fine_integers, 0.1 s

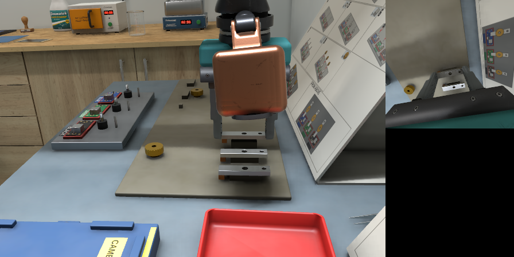R 895 -175 33, 0 1 -100, 97 -26 -1, 60. Camera 769 -625 230, 11 92 -38, 99 -14 -5
89529,-17525,3339,-24890,-19058,0,5985

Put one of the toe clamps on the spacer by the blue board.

88340,-15675,6368,-24892,-19061,-6,5489
